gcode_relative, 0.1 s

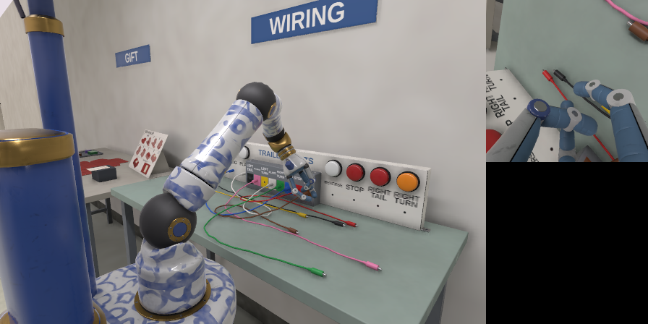R 592 -66 102, 2 -61 -79, 14 78 -60, 24, tips 0 26 111, 15 9 146, -15 9 146. Base. Camera -279 -465 426, 76 61 -22, 62 -78 -1

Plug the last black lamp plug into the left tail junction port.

G91 G1 X1.2 Y-2.8 Z1.0 A-0.8 B1.5 C1.5 S24.8
